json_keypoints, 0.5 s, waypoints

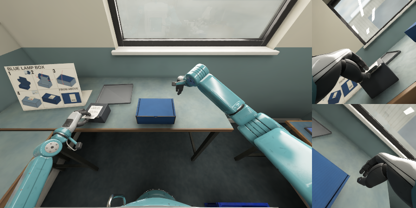R 635 -137 173, 10 7 -99, 100 -1 10, 12, tips 15 33 124, 21 60 126, 4 61 126. L 501 394 92, 69 -5 -72, -72 5 -69, 8, tips 15 -35 125, 21 -58 126, 4 -59 125. Base. Head 0 46. Camera 137 0 578, 69 0 -72, 0 -100 0
{"right": {"points": [623.2, -146.0, 292.1, 618.6, -137.1, 171.5, 650.9, -137.3, 174.6], "thumb": [14.9, 33.3, 124.2], "index": [21.1, 60.4, 125.6], "middle": [4.1, 60.9, 125.5]}, "left": {"points": [417.6, 399.9, 178.8, 490.5, 395.1, 82.6, 510.9, 393.8, 102.3], "thumb": [15.3, -35.1, 124.5], "index": [21.4, -57.9, 125.5], "middle": [3.9, -59.1, 125.3]}, "base": [0.0, 0.0, 0.000], "head": [0.000, 0.804]}

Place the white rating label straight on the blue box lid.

{"right": {"thumb": [15.2, 33.8, 124.3], "index": [21.1, 60.1, 125.5], "middle": [3.9, 61.5, 125.0]}, "left": {"points": [417.2, 400.1, 180.4, 493.1, 395.1, 87.1, 507.5, 394.1, 101.0], "thumb": [15.4, -41.1, 123.7], "index": [21.4, -52.0, 124.8], "middle": [3.9, -54.7, 124.4]}, "base": [0.1, 0.1, 0.000]}
